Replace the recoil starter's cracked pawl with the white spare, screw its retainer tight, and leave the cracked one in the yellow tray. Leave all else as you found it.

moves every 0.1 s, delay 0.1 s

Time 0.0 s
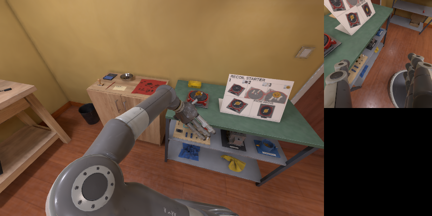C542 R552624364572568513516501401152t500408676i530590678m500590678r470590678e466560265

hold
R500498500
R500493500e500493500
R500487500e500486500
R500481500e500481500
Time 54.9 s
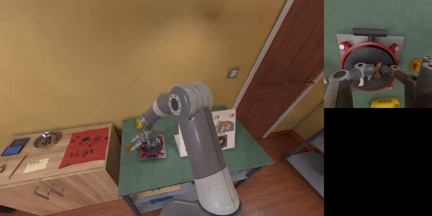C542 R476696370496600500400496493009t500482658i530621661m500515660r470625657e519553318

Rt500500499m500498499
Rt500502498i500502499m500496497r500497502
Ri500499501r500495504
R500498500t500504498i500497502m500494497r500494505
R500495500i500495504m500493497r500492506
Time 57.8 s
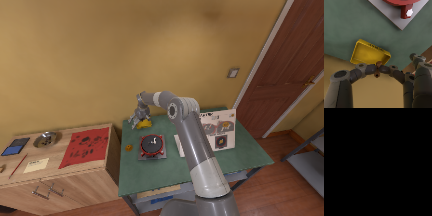C542 R456688427481596518420495440004t500484657i530594677m500511660r470595676e519583338

R496515514494491503500
R497512509495493503500
hold
hold
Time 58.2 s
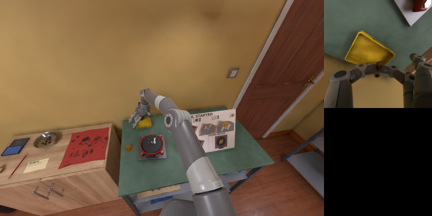C542 R455695432474597505430485430004t500484657i530594677m500511660r470595676e517604343

hold
hold
R502512501
R504523500500501500500
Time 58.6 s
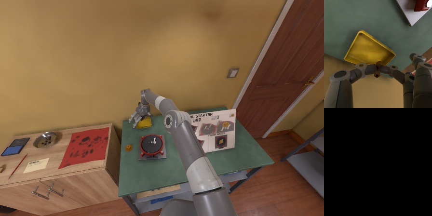C542 R455694433474596505430485430004t500484657i530594677m500511660r470595676e517604344

R502525500
R501520501
R500514500
R500511500
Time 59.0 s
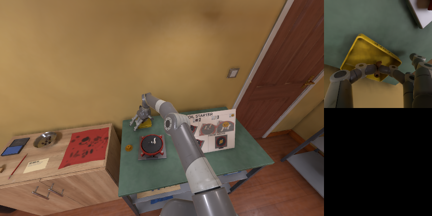C542 R456705433474596505429485431004t500484657i530594677m500511660r470595676e516611344

R500505500
hold
hold
hold
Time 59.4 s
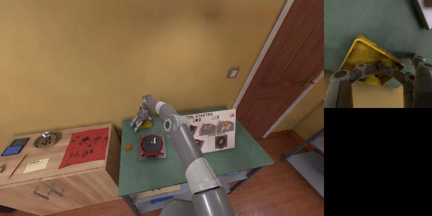C542 R456707433474596506429485431004t500484657i530594677m500511660r470595676e516611344

Rt500504498m500493497
R500500500t500501499m500498499
Rt500499500m500501500
Rt500498500m500502500
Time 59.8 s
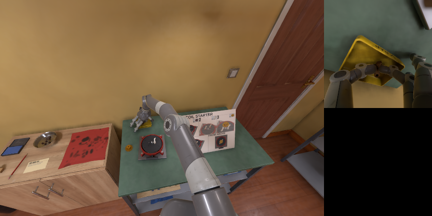C542 R456707433474596506429485431005t500483657i530594677m500512660r470595676e516611345

Rt500497500m500503500
Rt500495500m500504499
Rt500494500i500515492m500507499r500514492
Rt500496500i500517491m500506500r500520489
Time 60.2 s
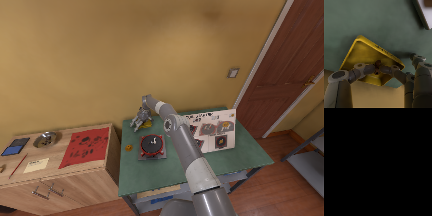C542 R456707433474596506429485431012t500480657i530595676m500516660r470595676e516611345

Ri500517490r500522486
Ri500516489r500517488
R500498500i500513490r500511492
R500490500i500510492
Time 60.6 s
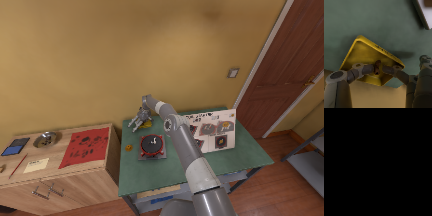C542 R456707433474596506429485431020t500477657i530620661m500520660r470622659e516611344

R501481499500501500500r500502498
R504474493499508500500i500504496r500501499
R508472487499516501500i500502498r500503497
R514470485500522501500
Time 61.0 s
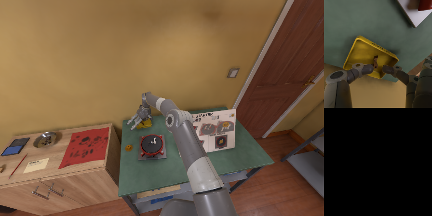C542 R457697430474596509421484441020t500477657i530622659m500520660r470622659e521596343

R521471486501526501500i500503497
R525472488502528502500
R529474490502530503500
R531477492503531504500
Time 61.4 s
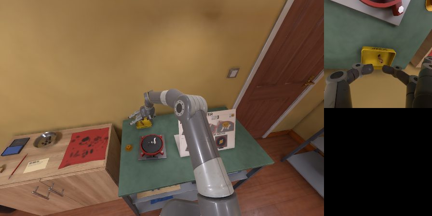C542 R468684425478595522404482480020t500477657i530622659m500520660r470622659e527572334

R532480495503531504500i500504496
R534481496502531505500
R536483498502532506500
R538485500501533507500
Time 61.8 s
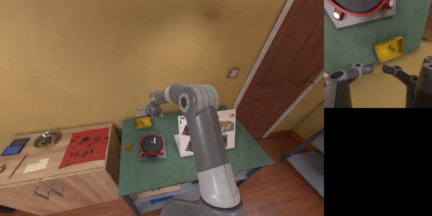C542 R482676424483592535405475521020t500477657i530622659m500520660r470622659e528559326

R538486501500533509500
R540488503499533510500
R542490504497533511500
R542492506497533511500
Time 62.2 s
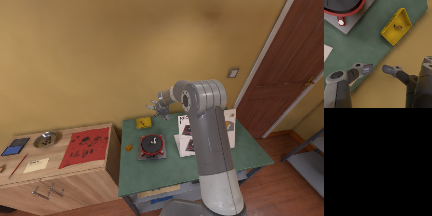C542 R502670425490590542438462569020t500477657i530622659m500520660r470622659e529550318

R542494507497533512500
R541495507497533512500
R541497508498533512500
R539500509498532511500
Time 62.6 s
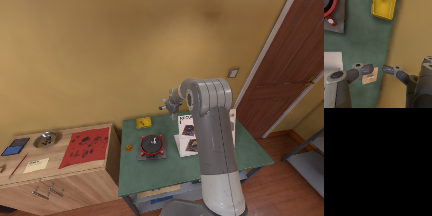C542 R520668428494591542489458590020t500477657i530622659m500520660r470622659e531550318

R539503510498532510500e496508507
R538506512497533510500
R537508513496533510500
R536511514496533509500
